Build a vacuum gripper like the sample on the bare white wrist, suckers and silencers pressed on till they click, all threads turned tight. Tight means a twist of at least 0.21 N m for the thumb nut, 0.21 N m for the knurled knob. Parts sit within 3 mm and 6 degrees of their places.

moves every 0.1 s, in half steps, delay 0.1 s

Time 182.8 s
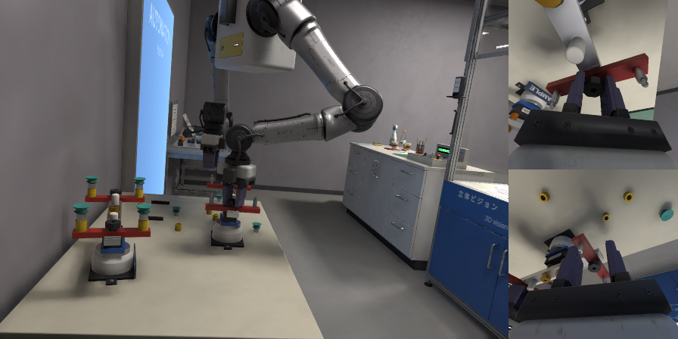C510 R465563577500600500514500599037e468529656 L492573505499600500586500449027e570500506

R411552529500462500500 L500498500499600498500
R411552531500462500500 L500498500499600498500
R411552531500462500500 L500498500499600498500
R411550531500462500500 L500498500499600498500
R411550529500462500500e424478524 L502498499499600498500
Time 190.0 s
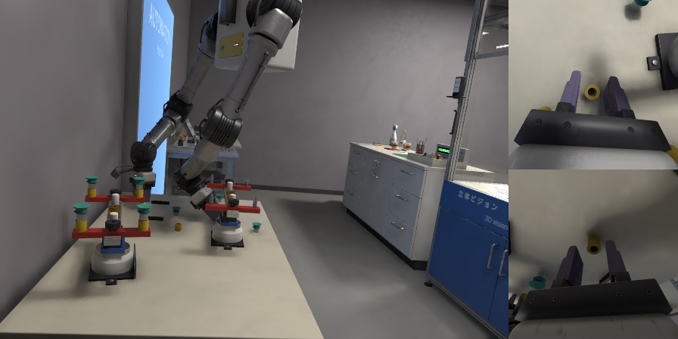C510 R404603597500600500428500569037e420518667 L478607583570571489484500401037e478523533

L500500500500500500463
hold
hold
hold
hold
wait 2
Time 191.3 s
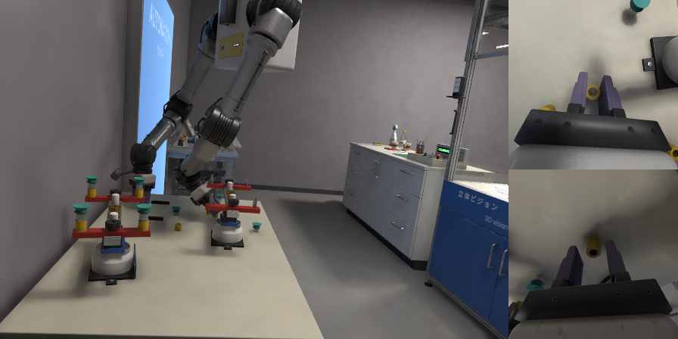C510 R403606597500600500428500569037e421519666 L478602583570571489484500401020e477522529

R499518502 L453478509
R498508501500500500463 L458484507
L472458504
R500502500 L486424502
L496402499e488484449
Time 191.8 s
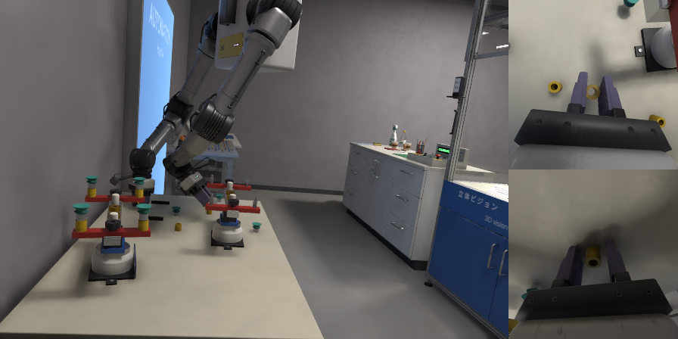C510 R403610597500600500428500569037e421520664 L468593585570571489484500401020e471520528

L501394496e483478449
L506392484e470464438
L516398468e459450426
L529418442e482454414
L542440422e503456406
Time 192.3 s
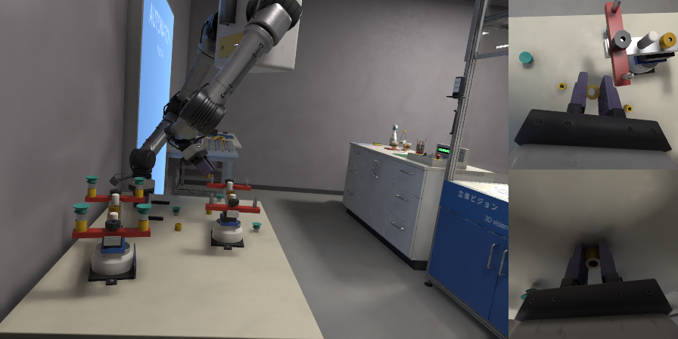C510 R403610597500600500428500569020e422520664 L468565581569571489484500401020e464511512

L551466407e516454402
R500496500 L549486401e533458403
R500480500 L550498399e551464409
R504462499 L552504398e561464414
R513454494 L550504399
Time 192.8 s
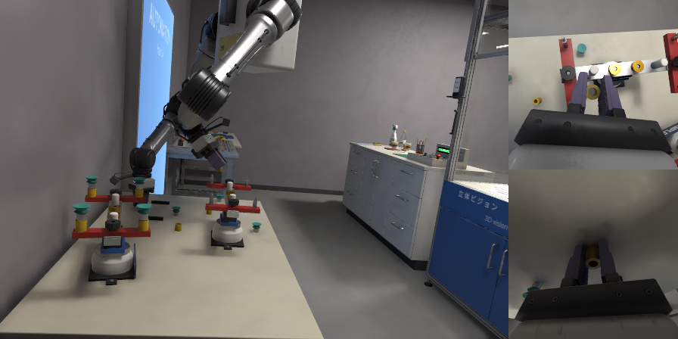C510 R403608597500600500428500569020e421520665 L481557556570571489485500401020e471500487

R528452488 L549502401
R554450477 L549502401
R576446466e515506500 L549504401
R587446461 L550504399
R587446461 L550504403
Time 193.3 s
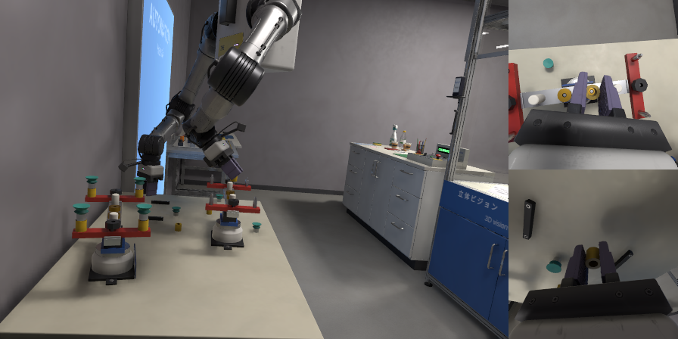C510 R414594593500600500428500569020e423519669 L494558529570571489485500401020e490488467

R589448463 L541502418
R589448463 L532502435
R587448461 L521502457
R587448461 L512500476
R587448463 L505500488
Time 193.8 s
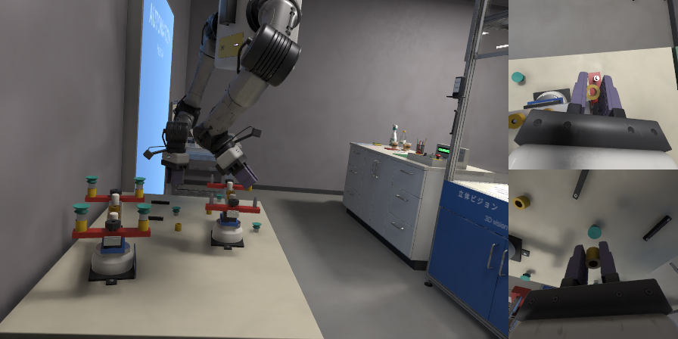C510 R440578581500600500428500569020e434525661 L505559508570571489485500401020e507477457

R587448463 L501500496
R585448462e538514450 L501500498
R583450462
R569458470
R554470479
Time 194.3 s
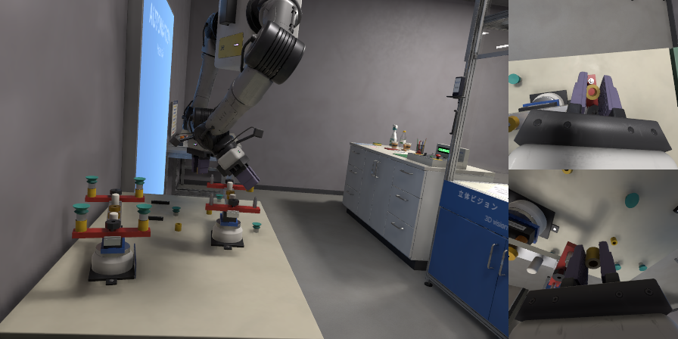C510 R461565572499600500428500569020e443528651 L505559507570571489484500401020e507476457

R533480485
R518488491
R510494497
R506498498
hold
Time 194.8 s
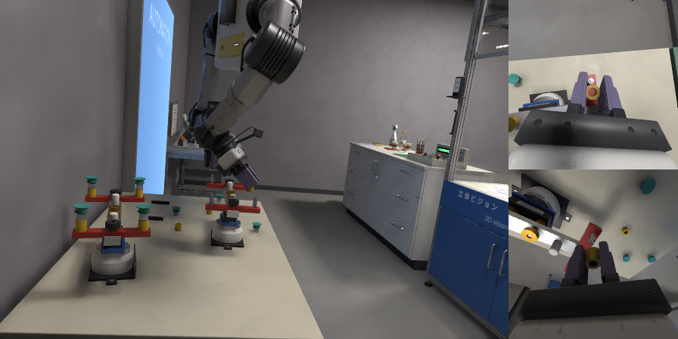C510 R470560568500600500428500569020e449529645 L505559507570571489484500401020e507476457

hold
hold
R500512500 L510504499
R500522500 L522508496
R500524500 L522508496
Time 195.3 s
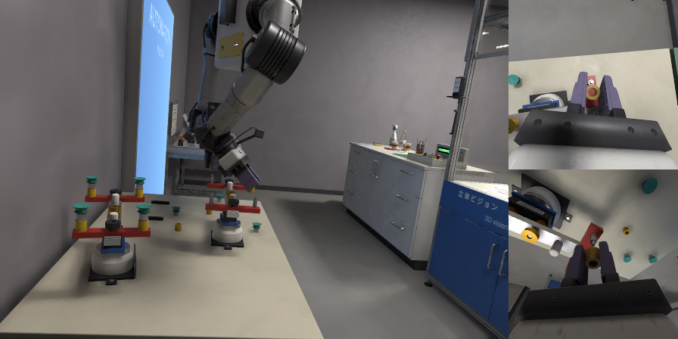C510 R470562568500600500428500569020e449529645 L507559507570571489484500401020e508476457

R500520500 L513504496
R498518501 L508502498501500502500
R500518500 L506502500
R500518500 L504508501
R500514500 L500514500
